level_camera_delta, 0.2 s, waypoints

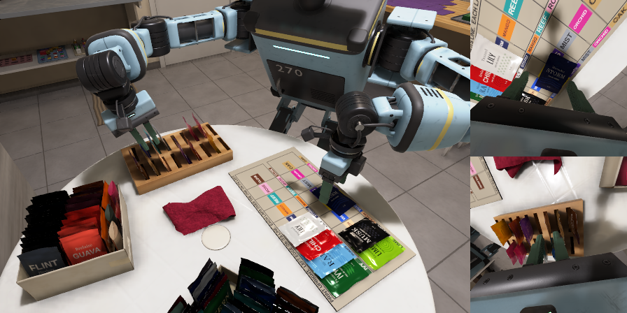R -214 448 562, 23 96 14, -83 27 -49, 19. L 236 515 467, 1 100 -1, 67 0 74, 76. Base. Camera 570, 0 66 75, 100 0 0

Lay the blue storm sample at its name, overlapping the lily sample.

R500499500500500499500 L510498510502518501500 B500500500
